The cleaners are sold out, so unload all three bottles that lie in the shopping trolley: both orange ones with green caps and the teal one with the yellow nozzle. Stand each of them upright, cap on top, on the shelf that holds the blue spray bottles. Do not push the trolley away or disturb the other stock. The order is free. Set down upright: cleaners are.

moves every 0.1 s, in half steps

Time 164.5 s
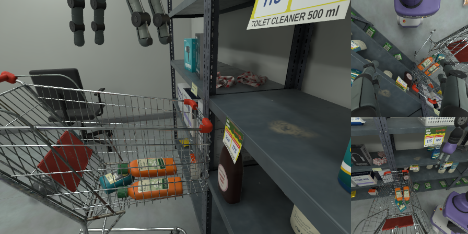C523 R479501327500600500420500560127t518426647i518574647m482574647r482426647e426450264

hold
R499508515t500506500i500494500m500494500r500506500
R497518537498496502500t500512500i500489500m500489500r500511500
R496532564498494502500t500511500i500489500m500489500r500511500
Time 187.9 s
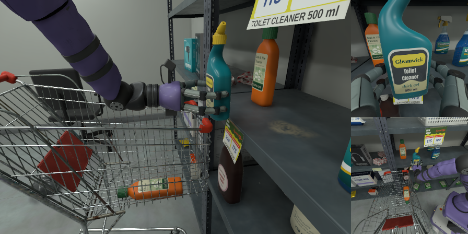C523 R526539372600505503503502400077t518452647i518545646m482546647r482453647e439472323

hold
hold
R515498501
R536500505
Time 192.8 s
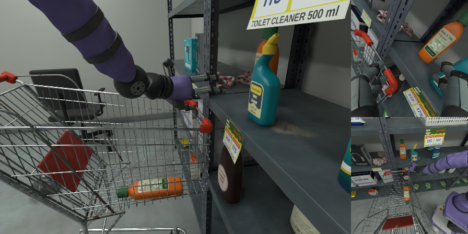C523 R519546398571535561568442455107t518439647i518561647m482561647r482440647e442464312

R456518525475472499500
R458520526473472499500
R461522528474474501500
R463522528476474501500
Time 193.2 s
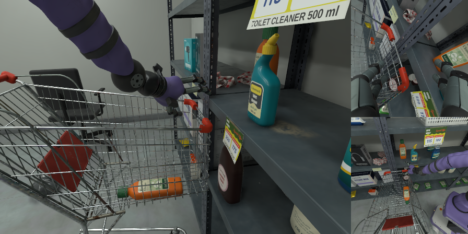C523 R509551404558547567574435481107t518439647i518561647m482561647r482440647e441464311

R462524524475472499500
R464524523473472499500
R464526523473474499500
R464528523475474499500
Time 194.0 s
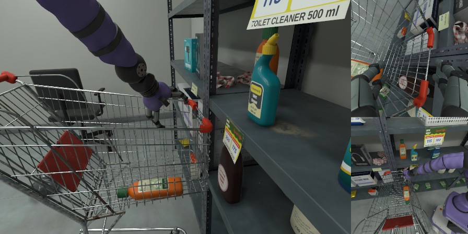C523 R492565413532573561568438538107t518439647i518561647m482561647r482440647e442467316

R469538510473474497500
R467540510473474499500
R469544506473474499500
R472544501473474497500
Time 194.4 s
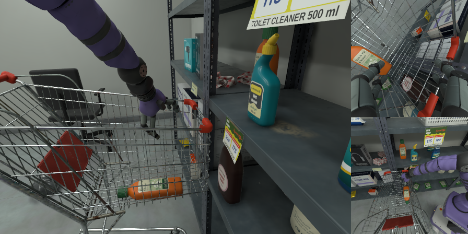C523 R485575414523584550557447563107t518439647i518561647m482561647r482440647e443471322

R474546501473474497500
R473548499473476497500
R477548496473476497500
R477548494473474499500
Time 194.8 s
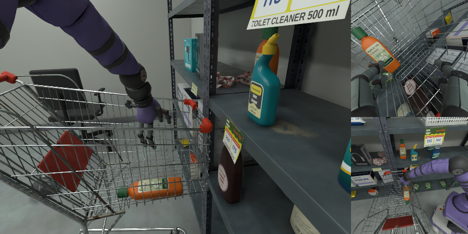C523 R479586413516592535541461582107t518439647i518561647m482561647r482440647e443478328

R478548494473476499500
R480548494473476497500
R481544496473476497500
R483542495473476497500
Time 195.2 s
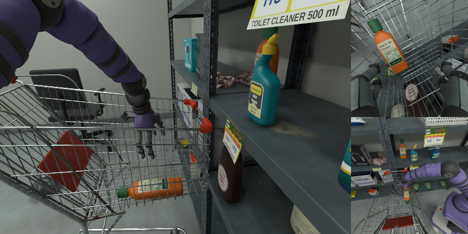C523 R475596412513598518524479595107t518439647i518561647m482561647r482440647e444486335

R481540496473474497500
R481538496471474497500
R483538495471476497500
R483540495473476497500
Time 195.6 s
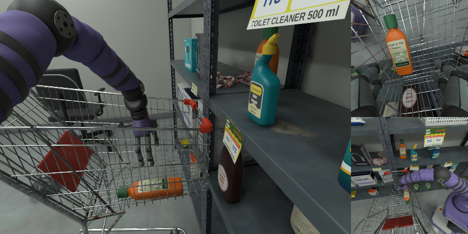C523 R471605410513599499505501600107t518439647i518561647m482561647r482440647e443496343

R485540495475476497500
R487542496477478496500
R493544495481484498500
R497544493487490498500
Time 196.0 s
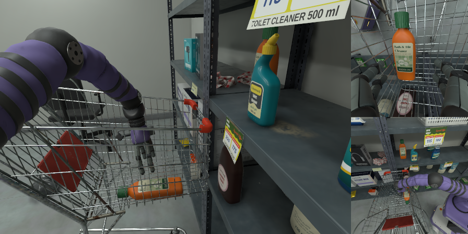C523 R469615409517597485490517598107t518439647i518561647m482561647r482440647e442508349

R499528494494494499500
R500508498498498500500
hold
hold
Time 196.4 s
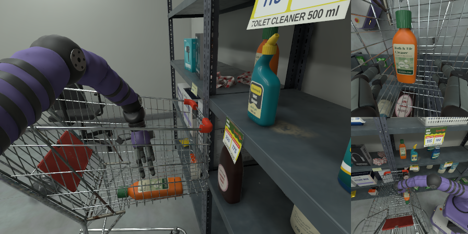C523 R469617408517597483489519598107t518439647i518561647m482561647r482440647e442511350

R502518498500502500500
R503538493500502502500
R506554491500502502500
R508562488
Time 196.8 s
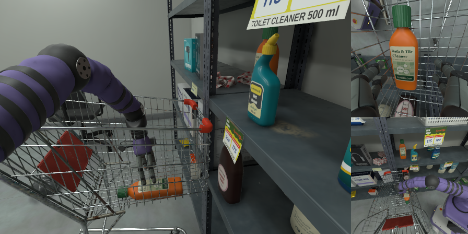C523 R469626407516597483490519598107t518439647i518561647m482561647r482440647e443515352

R508558490500502500500
R507544493
R505526495
R502514500
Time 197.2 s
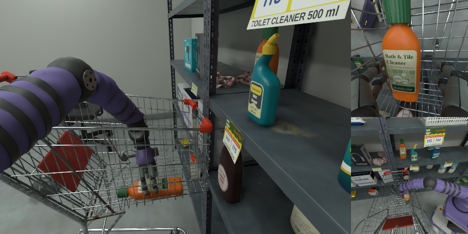C523 R471635405516597483491519598107t518439647i518561647m482561647r482440647e444522353

R500506512
R498502523
R496502531
R496502533r500501500
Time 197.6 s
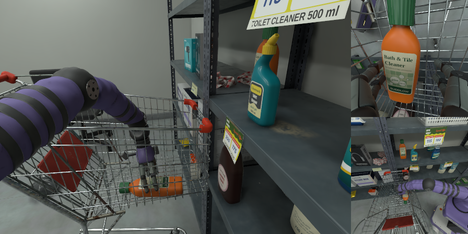C523 R470636410516597483491519598108t518438647i518561647m482561647r482436646e444527354

R497502529t501502500r500503500
R498502521
R498502511r500505501
R499500504t500502500r500506501
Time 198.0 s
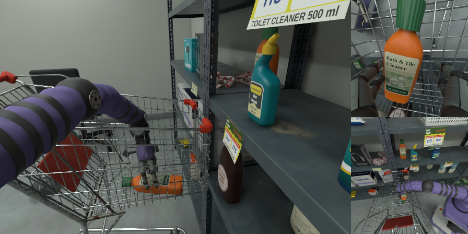C523 R470636414516597482491519598107t519438647i518561647m482561647r482435646e444532355

Rr500507502
Rr500508502
hold
Rr500508502
Rr500509502
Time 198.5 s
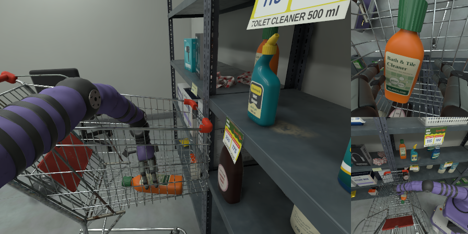C523 R470636414516597483491519598106t519440646i518561647m482561647r482436646e444532355

R507500497502506500500
R515498493504514497500t499500500r500509502
R526494487505520495500t500499500r500509501
R531492482507524495500t500499500
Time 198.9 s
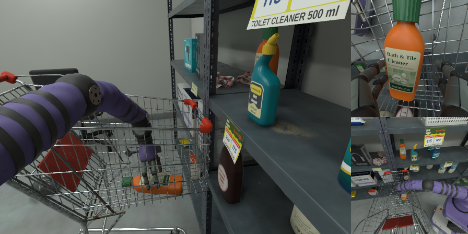C523 R474635412516597483503516599106t518439647i518561647m482561647r482443647e445530355

R529502482505522495500
R520514486503514495500r500497500
R510522490502508498500r500494500
R505520495r500494499
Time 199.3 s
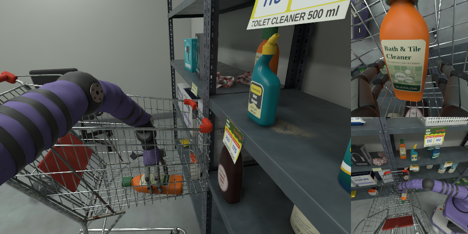C523 R478638409517597484513514598107t519439647i518561647m482561647r482442647e446529354

R504512497r500496499
hold
hold
Rt500503500i500499500m500498500r500502500
R500504498t500509500i500493500m500493500r500508500
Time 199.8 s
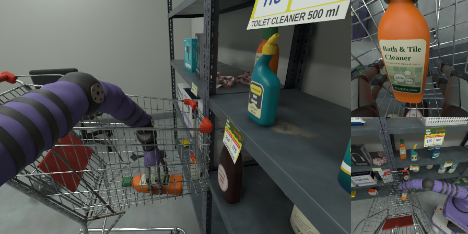C523 R478639409517597485513513598106t519439647i518561647m482561647r482439647e447529354

Rt500512500i500489500m500489500r500512500
Rt500510500i500488500m500489500r500512500
Rt500495500i500487500m500489500r500505500
Rt500492500i500487500m500488500r500498500
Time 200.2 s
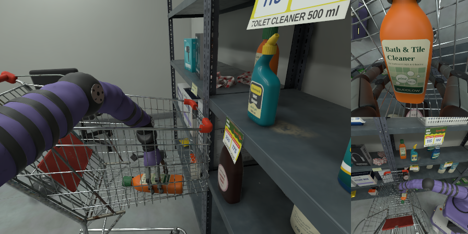C523 R478639409517597484513513598086t519449647i518551646m482549647r482450646e447530354

Rt500498500i500494500m500495500r500507500
Rt500516500i500480499m500479498r500526498
Rt500529499i500465494m500464493r500543493
Rt500529497i500460491m500458490r500547490
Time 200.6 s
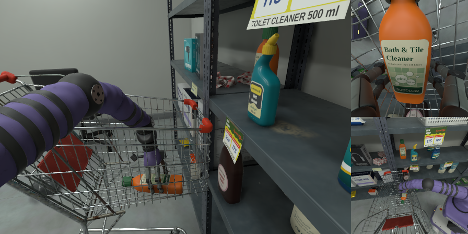C523 R478639409517597484513514598077t519451647i518544646m482545647r482451646e447530354

Rt500525497i500460490m500458489r500546489
hold
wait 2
R498474502502500500500r500544490
R497448505504504501500
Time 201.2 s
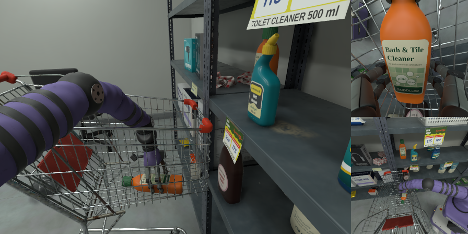C523 R478638409517597484513513598074t519453647i518543647m482543647r482453646e446528354

R498430511513512504500
R500428512522520506500
R503436514528522507500
R502448512528524507500
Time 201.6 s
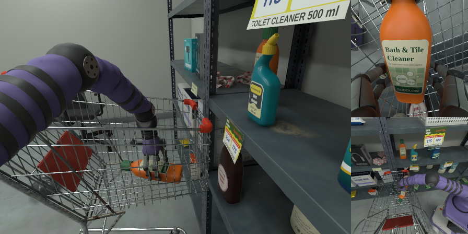C523 R478624412512599497526499597074t519453647i518543647m482543647r482453646e448513350

R502454512528524507500
R502452510528524507500
R503448507528524507500
R503446507528524507500
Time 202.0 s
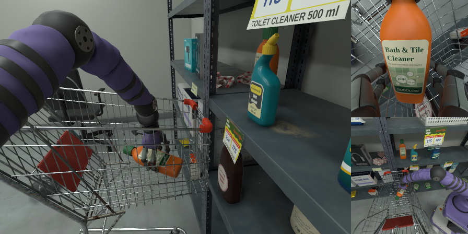C523 R478614415508598517544481588074t519453647i518543647m482543647r482453646e450500343

R503440507528524507500
R503434506527524505500
R503430504527526505500
R503428504526524507500
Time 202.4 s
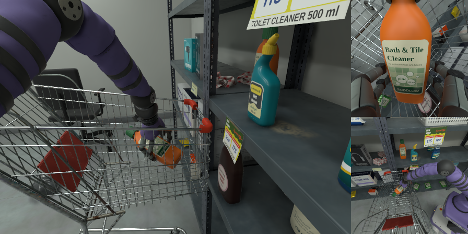C523 R479601417509593536561466572074t519453647i518542647m482543647r482453646e451488335

R505428503526524507500
R506430501527526505500
R504434501527526505500
R504438501527524505500
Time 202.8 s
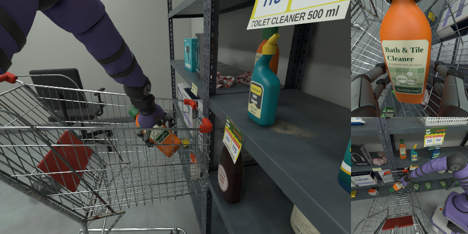C523 R480586418513584553574457551074t519453647i518542647m482543647r482453646e451478326

R508444500527524505500
R508446500527526503500
R508446500527526503500
R508448500525526503500
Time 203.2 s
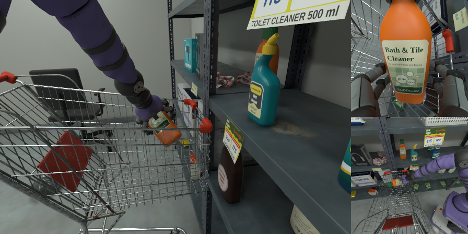C523 R482574419522572566583451525074t519453647i518542647m482543647r482453646e450472320

R514450497525528503500
R514448497527528503500
R515448495525526503500
R517450495525526503500
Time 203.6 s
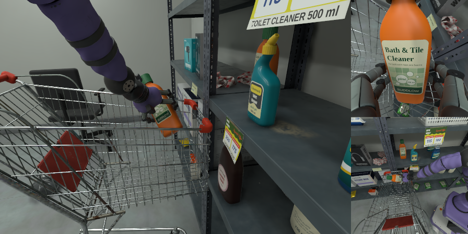C523 R486563419535559572587451498074t518453647i518542647m482543647r482453646e447468316

R519452494525528501500
R523454492523530502500
R525456491523530502500
R528460488523530502500
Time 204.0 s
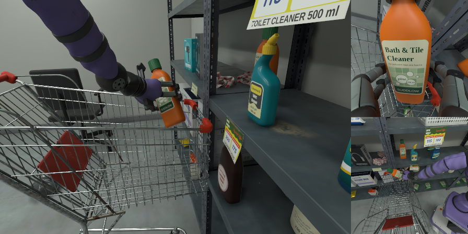C523 R491553417551547573584456469074t518453647i518542647m482543647r482453646e443466314

R530462488523530502500
R532462488523530502500
R532464488523530502500
R534468487523530502500
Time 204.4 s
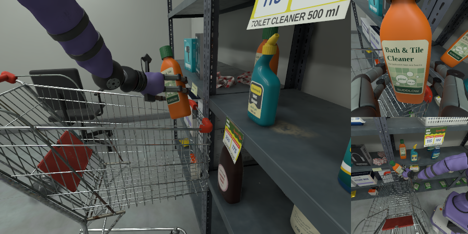C523 R499545415566535566575465444074t518453647i518542647m482543647r482453646e441466314

R536468487521530502500
R536468485521530502500
R533468483523532502500
R536470485523532502500
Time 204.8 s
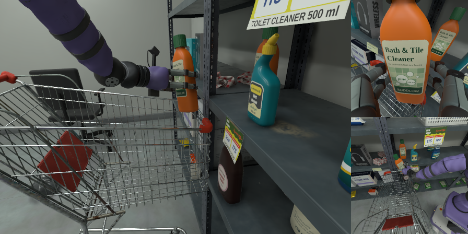C523 R507538411580527554559477423074t518453647i518542647m482543647r482453646e440467317

R536472485521530502500
R535472483521530502500
R536470485520530500500
R532474486518528501500
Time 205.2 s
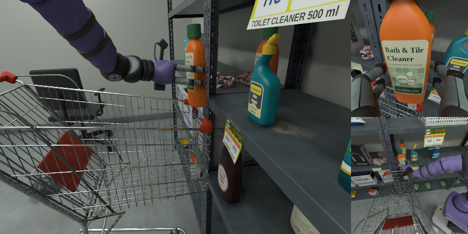C523 R516532407590521538540492409074t518453647i518542646m482543647r482453646e441469320

R528478486516524501500
R522482488513518502500
R511490494506510501500
R502494498
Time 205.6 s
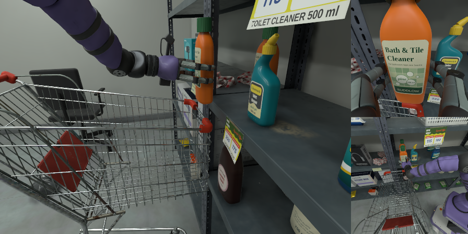C523 R521529405595519526527501404074t518453647i518542646m482543647r482453646e441471322

hold
R500496498
R502498500502500500500
R516498501
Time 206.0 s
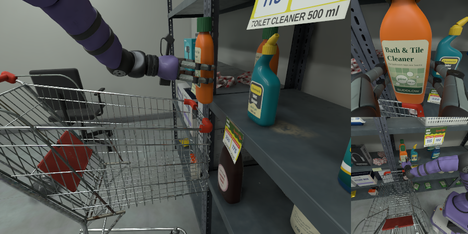C523 R521529405595519526527501404074t518453647i518542646m482543647r482453646e441471322

R535498503
R562500506
R583502510502498500500
R592506511
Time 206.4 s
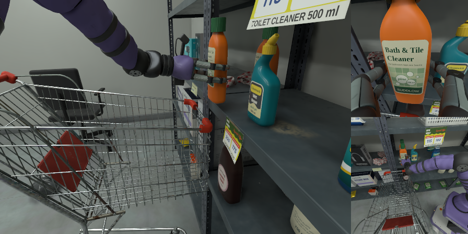C523 R534530407595518527527502404074t518453647i518542646m482543647r482453646e447475324

R587508510
R569512509
R548518507
R527518503
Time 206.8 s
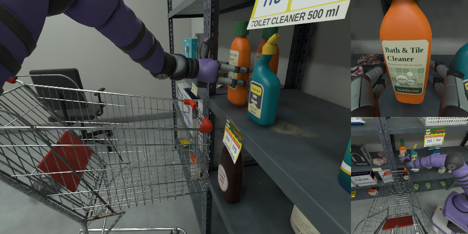C523 R550533409595518527527502404074t518453647i518542646m482543647r482453646e455481328

R512516500
R504508499
R500504500
hold
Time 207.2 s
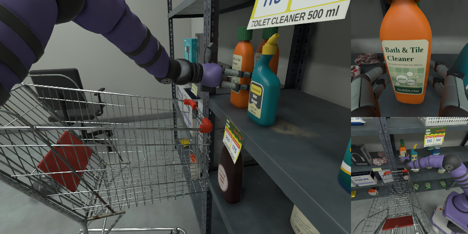C523 R552536409595518527527502404074t518453647i518542647m482543647r482453646e456483329

hold
R498500500t500512500i500480497m500478497r500523498
Rt500501500i500500501m500500501r500500501
Rt500499500i500501500m500501500r500499500
Rt500499500i500501500m500501500r500499500
Rt500499500i500501500m500501500r500499500
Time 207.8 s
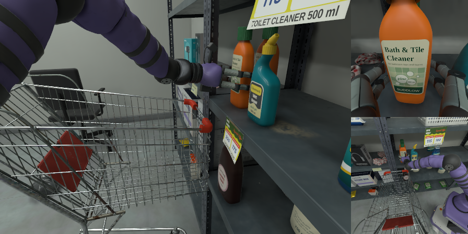C523 R551536409594518527527502404081t518449647i518546647m482547647r482449647e456483329

Rt500499500i500501500m500501500r500499500
R500500498t500494500i500509500m500508500r500494500
Rt500494500i500509500r500494500
Ri500507500r500496500
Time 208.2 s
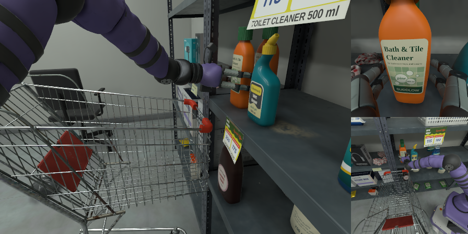C523 R551536409595518527527502404094t518444647i518553647m482553647r482444647e456483329

R500500500t500501500r500501500
R496500499t500501500i500502500r500501500
R487498496
R470496492t500499500m500502500r500499500
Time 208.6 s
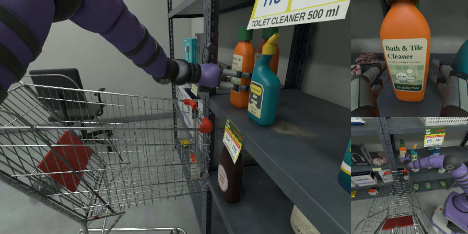C523 R549536409594518527527502404096t518444647i518556647m482555647r482444647e456483329

R448496484
R426492478
R410490475
R405490473
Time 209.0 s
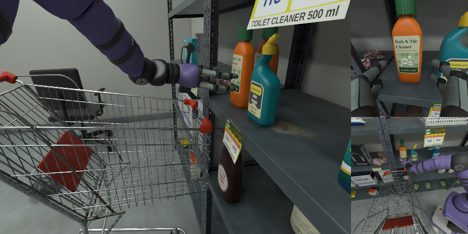C523 R532535404594518528528502404097t518444647i518556647m482556647r482444647e448476325

R407492471
R420494475
R444496484
R470498492
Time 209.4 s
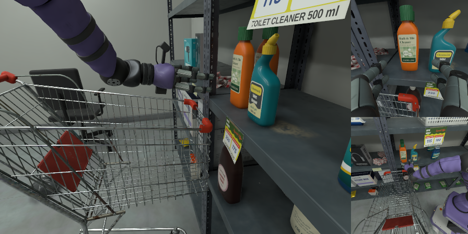C523 R517534399594518528528502404097t518444647i518556647m482556647r482444647e440470320

hold
hold
hold
hold
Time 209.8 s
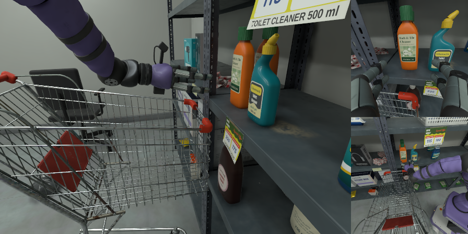C523 R516533399594518527527502404097t518444647i518556647m482556647r482444647e440469320

hold
hold
hold
hold
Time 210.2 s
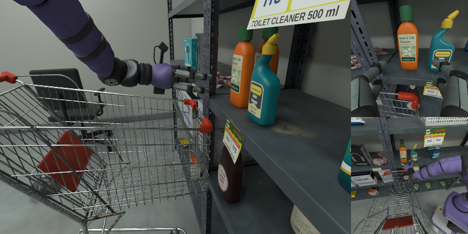C523 R516533399594518527527502404097t518444647i518556647m482556647r482444647e440469320

done
